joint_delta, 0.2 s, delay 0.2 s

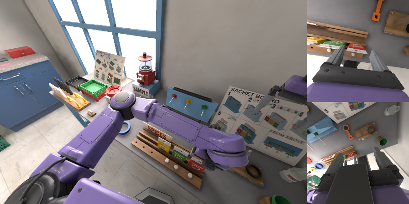R joints 156 52 48 97 82 126 -164, 451 -300 345, 0 0 -100, -46 -89 0, 94. L joints 95 -1 93 105 46 113 55, 331 -130 138, 20 -5 -98, -24 -97 0, 77. Torso joints 691. Base. Camera 129 25 607, 69 22 -69, 30 -95 0

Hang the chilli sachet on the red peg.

L473501474509479477521500 B500500500
